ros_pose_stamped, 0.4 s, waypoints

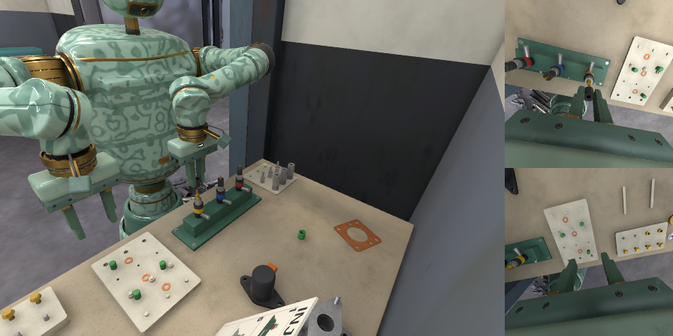R 429 -320 207, 0 0 -100, 1 -100 0, 45. L 417 -79 179, 0 0 -100, 0 -100 0, 17. Base. Camera 843 -406 543, -52 68 -52, 77 63 6
right_pose: {position: {x: 0.4285, y: -0.3196, z: 0.2070}, orientation: {x: 1.000, y: 0.003, z: -0.001, w: 0.000}}
right_gripper: {position: 0.0450}
left_pose: {position: {x: 0.4174, y: -0.0790, z: 0.1787}, orientation: {x: 1.000, y: 0.000, z: -0.001, w: 0.000}}
left_gripper: {position: 0.0169}
base: {forward: 0.0000, left: 0.0000, turn_left: 0.000}

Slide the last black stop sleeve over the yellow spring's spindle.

right_pose: {position: {x: 0.4285, y: -0.3197, z: 0.2069}, orientation: {x: 1.000, y: 0.003, z: -0.002, w: 0.000}}
left_pose: {position: {x: 0.4185, y: -0.0793, z: 0.1710}, orientation: {x: 1.000, y: 0.000, z: 0.000, w: 0.000}}
left_gripper: {position: 0.0000}
base: {forward: 0.0001, left: 0.0000, turn_left: 0.000}
